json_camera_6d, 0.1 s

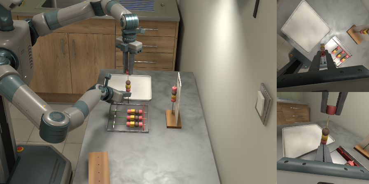R -54 12 1813, 54 2 84, 79 34 -52, 2. L -51 -104 1740, -4 86 51, 79 34 -52, 21. Base. Camera 1005, 3 -86 -51
{"right": {"position": [-0.054, 0.012, 1.813], "rotation": [0.296, -0.941, -0.164, 0.786, 0.338, -0.517], "gripper": 0.002}, "left": {"position": [-0.051, -0.104, 1.740], "rotation": [0.617, -0.381, 0.689, 0.786, 0.340, -0.516], "gripper": 0.021}, "base": [0.000, 0.000, 0.000]}

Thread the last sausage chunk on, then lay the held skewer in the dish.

{"right": {"position": [-0.054, 0.013, 1.813], "rotation": [0.298, -0.941, -0.161, 0.786, 0.338, -0.518], "gripper": 0.000}, "left": {"position": [-0.051, -0.090, 1.748], "rotation": [0.617, -0.381, 0.689, 0.786, 0.340, -0.515], "gripper": 0.020}, "base": [0.000, 0.000, 0.000]}
